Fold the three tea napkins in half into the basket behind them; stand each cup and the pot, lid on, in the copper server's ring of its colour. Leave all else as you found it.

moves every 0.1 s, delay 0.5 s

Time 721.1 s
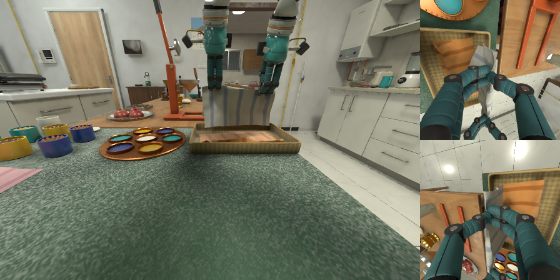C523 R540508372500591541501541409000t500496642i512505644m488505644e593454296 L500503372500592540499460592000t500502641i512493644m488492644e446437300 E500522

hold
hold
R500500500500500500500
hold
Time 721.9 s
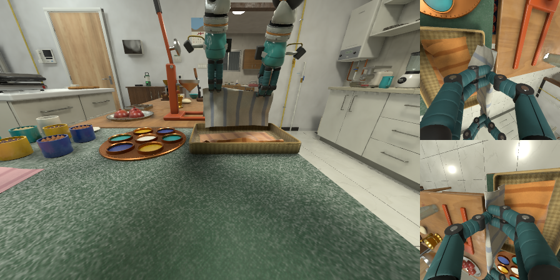C523 R540509374500591542501542409000t500496642i512505644m488505644e593455297 L500504375500591542499458591000t500502641i512493644m488492644e446438300 E500522

R498510498 L496511498
R497512496 L496513496
R498512494 L497514493
R499512490499500500500 L497513488499500500500
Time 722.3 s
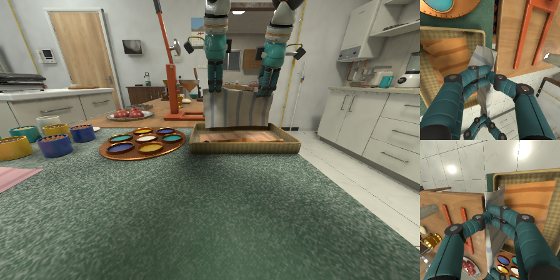C522 R542511378500591542501542409000t500496642i512505644m488505644e594457300 L502506378500591542499458591000t500502641i512493644m488492644e448440304 E500522

R499511487 L497512485498500500500
R499510486499500500500m500480489 L498512485
R500511487e506499497 L498513486499500500500
R500512487498500500500 L498513486499500500500
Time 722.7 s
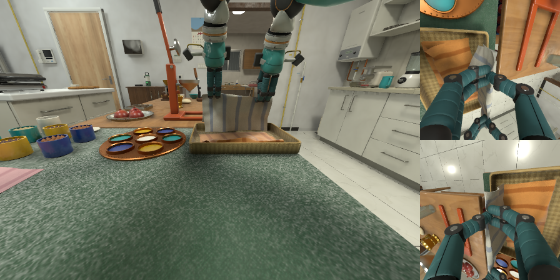C522 R541516376500591542501542409000t500496642i512505644m488505644e595459300 L501511376500591542499458591000t500502641i512493644m488492644e446441304 E500522

R499511488 L498513487
R500511489 L498512487499500500500
R500512489 L498514487498500500500
R500512489498501500500 L498514487
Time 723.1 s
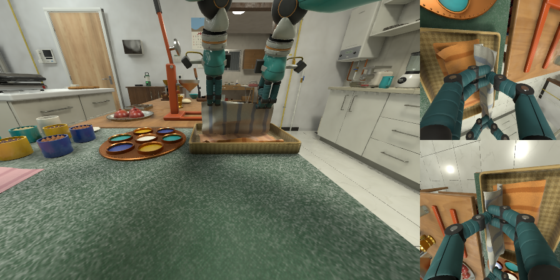C522 R541520370500591541501541409000t500496642i512505644m488505644e598459299 L501517370500592540500460592000t500502641i512493644m488492644e444441304 E500522

R500512489 L497514487498499500500
R499512488498500500500 L497514487
R500512489498500501500 L498514488498500500500e500500500
R500513489498500500500 L498514487498500500500
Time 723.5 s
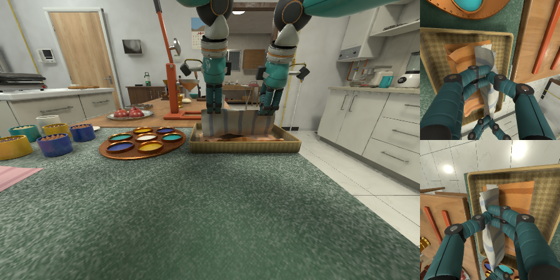C522 R541525365500592540501540408000t500496642i512505644m488505644e600460298 L501522364500592539500461592000t500502641i512493644m488492644e442441304 E500522

R500513489498500500500 L498514487498500500500
R500512488 L497515487498500501500
R500510489499501500500 L498512488
R500509491499501500500 L498510490499500500500
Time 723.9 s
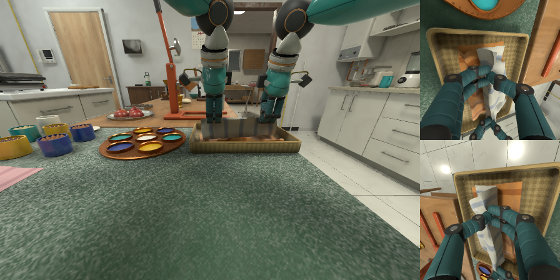C522 R541530360500593537501537407000t500496642i512505644m488505644e601462297 L501528358500593537499463593000t500502641i512493644m488492644e442441305 E500522

R500506494499500500500 L498508492
R500504496 L498506495
hold
L498502499
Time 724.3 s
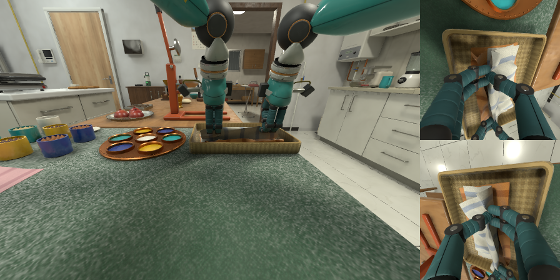C522 R541535355500594535501535406000t500496642i512505644m488505644e603464296 L501534353500594535499465594000t500502641i512493644m488492644e442443305 E500522

hold
hold
R500500498 L498501497
R500500496 L498501495
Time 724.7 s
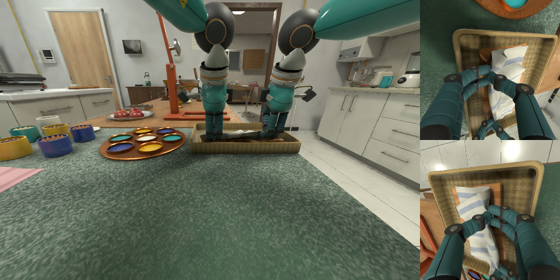C522 R541537354500594535501535406000t500496642i512505644m488505644e603465296 L501536351500594534499466594000t500502641i512493644m488492644e442443305 E500522

R500500495501501500500 L498500493501500500500
R500500494 L497500492
R500499493501500500500 L497499492501500501500
R500499494502500500500 L498500491501500501500i500521489
R500499494 L498501491
R500500496 L497501494501500500500
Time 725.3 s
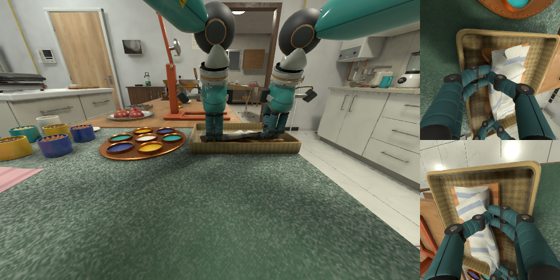C522 R541537352500594535501535406000t500496642i512505644m488505644e604465295 L501536349500594535499465594000t500502641i512493644m488492644e442443305 E500522

R500500498 L497501496
L498502498i500521489
hold
L498502499
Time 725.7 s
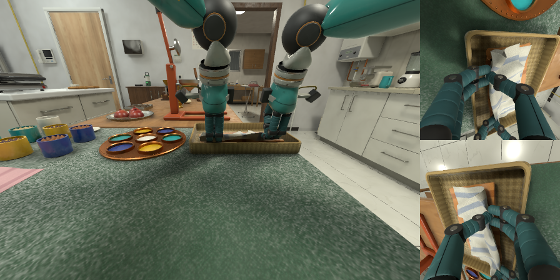C522 R541537350500593537501537407000t500496642i512505644m488505644e605464294 L502535346500593537500463593000t500502641i512493644m488493644e442441304 E500522

hold
R501499500t500521486i500484491m500483491 Lt500481487i500518490m500516492
R501498501t500506495i500496497m500496497 L498501500t500496497i500505497m500504498
R501496501t500488502i500512502m500511502 L498498501499499500500t500514503i500490501m500490502
R501494502499501500500t500481504i500517503m500517503 L498495503498499500500t500521504i500485502m500485503
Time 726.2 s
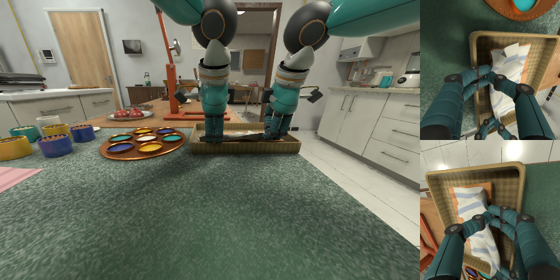C522 R541536349500593537501537407000t500496642i512505644m488505644e605464294 L501535345500593537500463593000t500502641i512493644m488493644e442440304 E500522

R500492502498500500500t500480504i500518503m500518503 L499493504498500500500t500522504i500484502m500485502
R498491501497500501500t500489502i500510501m500510501 L500492504498501500500t500512502i500490501m500491501
R499490501496500501500m500503500 L500491503497500500500t500504501i500497501m500497501
R501490501496500500500 L499490503497500500500
R501491502497500500500t500501500 L499491505497500500500t500499500m500501500
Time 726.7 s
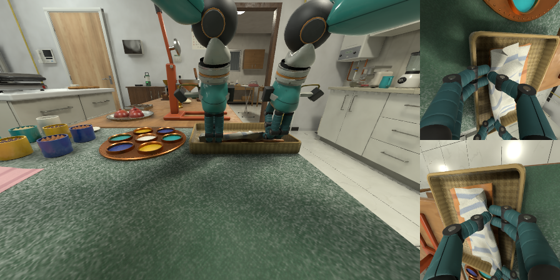C523 R540533346501593537501537407008t500487643i512513645m488513645e604462291 L499532342500593536499464593009t500512644i512487645m488486645e439439301 E500522

R500491503498500500500i500499500 L499492505497500500500
R500491504497500500500 L499492506497500500500
R500491505497500500500 L500492507497500500500
R501492505498500500500 L499493508
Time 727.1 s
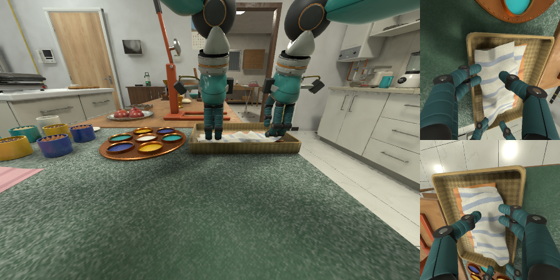C522 R542531350500595532501532405029t500476645i512523646m488522647e605461294 L501530347500595532499468595029t500524646i512478647m488477647e440439304 E500522

R501493505498500500500 L500494508499500500500
R501494505 L500495506499500500500
R500496503 L500497504
R500498502 L499499502
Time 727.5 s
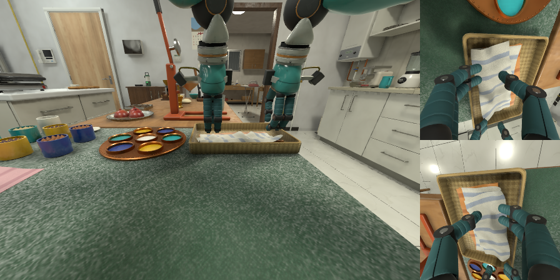C523 R540525348500596528501528404028t500477645i512522646m488522647e602458292 L499525346500596527499473596028t500523646i512478647m488478647e437438300 E500522

hold
hold
hold
R499500503 L500501502
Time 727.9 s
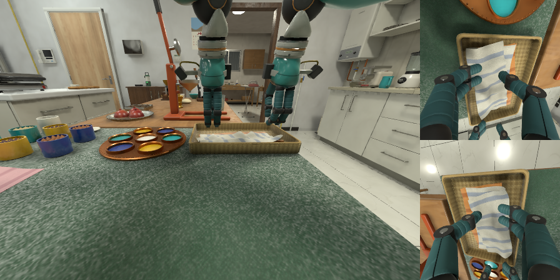C523 R540523350500597526501526403027t500477645i512522646m488522647e601458292 L498523349500597526499474597028t500523646i512478647m488478647e437439301 E500522

R498500506 L499501504
R496501512 L498502507
R495502517 L498503510
R494504521e482501511 L497506513
R493505524 L496508515
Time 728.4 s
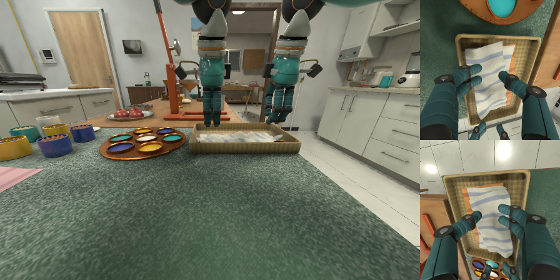C522 R542524354500596526501526404027t500477645i512522646m488522647e603459296 L500524352500597526499474597028t500523646i512478647m488478647e439440304 E500522

R493508523 L496510514
R494510521500500500500 L497512512
R496512517 L497513510
R497513513 L497514508
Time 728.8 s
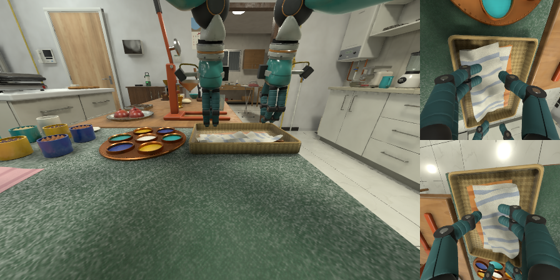C522 R540525361500597526501526403027t500477645i512522646m488522647e597460299 L499526357500597526499474597028t500523646i512478647m488478647e440443305 E500522

R499517508 L498515506e505508502
R500519505 L499516504
R500518503 L500513502500500500500
R500515501 L499511500
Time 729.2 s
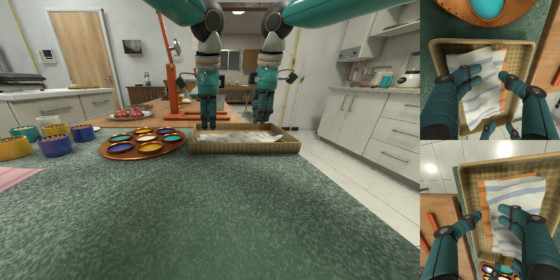C522 R537529370500597526501526403027t500477645i512522646m488522647e590463303 L497531362500597525499475597028t500523646i512478647m488478647e441448306 E500522

R500510500 L500507500
R500506500 L500504500
R500503500 L500502500
hold
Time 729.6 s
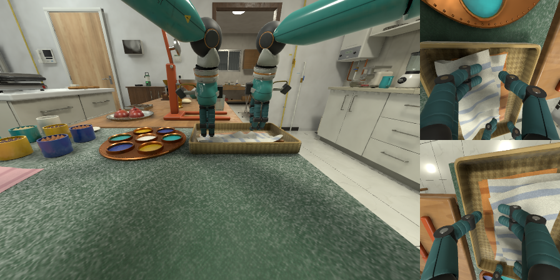C522 R537537373500597526501526403027t500477645i512522646m488522647e587468304 L497537364500597525499475597028t500523646i512478647m488478647e442452307 E500522

hold
Li500499500
hold
R501501500 L500501501
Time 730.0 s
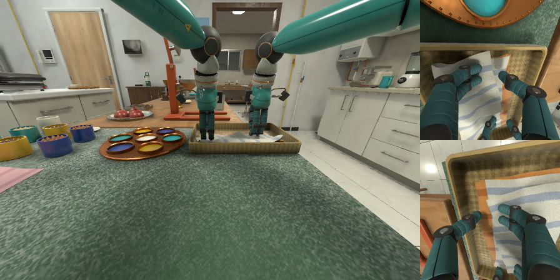C522 R537540373500596526501526404027t500477645i512522646m488522647e587470304 L497539364500597525499475597028t500523646i512478647m488478647e442453307 E500522

R501502500 L500501502i500499500
R502502500 L501501504
R504501500 L501501506i500499500
R506501501i500501500 L501501507
R506501501 L501501507
R506501501 L501501507
R507501500i500501501m500501501 L501501507
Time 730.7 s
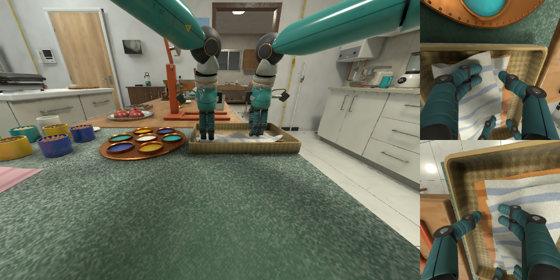C522 R537540373500596526501526404027t500477645i512521646m488522646e587470304 L497539364500597525499475597028t500523646i512478646m488478646e443453307 E500522

R506501500 L501501506
R505501501m500502501 L501501504i500500501
R503501501
hold
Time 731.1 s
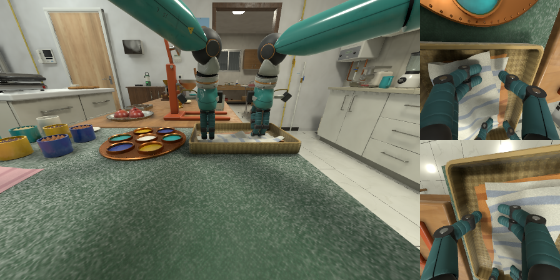C522 R539540373500596526501526404027t500477645i512522646m488521646e589470303 L497539367500597525499475597028t500523646i512478646m488478646e444455308 E500522

hold
hold
Ri500502500m500502500 L500500502t500495500i500504500m500505500
Rm500503500 L500498502i500505500
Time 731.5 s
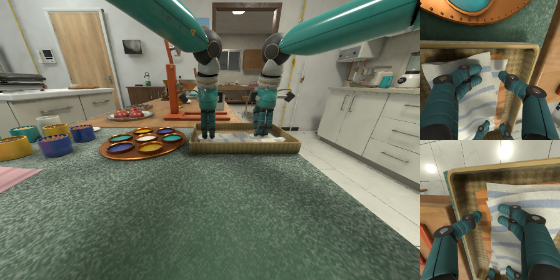C522 R541540373500596526501526404027t500477645i512522647m488521647e590470303 L497540369500597525499475597028t500523646i512478646m488478646e445456308 E500522

L500494502t500495500m500505500
L500491503t500495500i500505500m500505500
L500493505t500496498i500502499m500503499
Rm500502501 L500497507t500487495i500510497m500510497
Ri500501501 L501499510t500497499i500502499m500502499
L500499513t500491497i500507498m500507498
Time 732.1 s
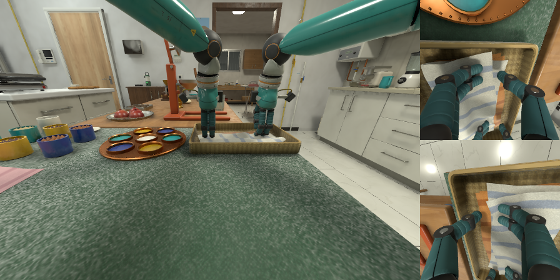C522 R541540373500597526501526403027t500477645i512522646m488522646e590470303 L497539369500597525499475597020t500519646i512482646m488482647e445456308 E500522

L500500513t500506503i500497502m500496502
L500502511
L499505509
L499508508
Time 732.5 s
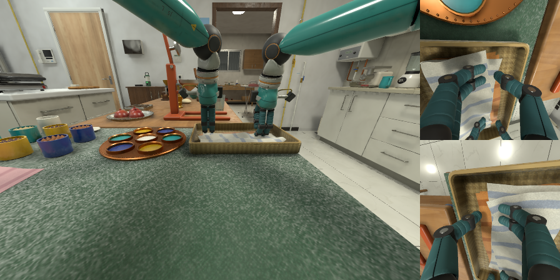C522 R541540373500596526501526404028t500477645i512522646m488522646e590470303 L497536372500597525499475597005t500510643i512488645m488489645e447457308 E500522

L499509505
L500508501
L501506500
L501504500
